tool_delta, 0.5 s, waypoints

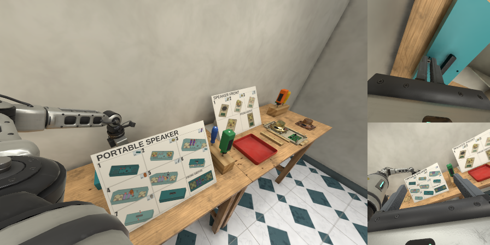R 327 157 -41, -51 7 86, 84 25 48, 110. L -308 488 435, -1 100 -1, 69 0 -73, 8. Base. Head 34 34. Camera 561, 0 56 83, 100 0 0

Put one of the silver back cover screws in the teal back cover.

L500501510500500500492 B500500500 E501500
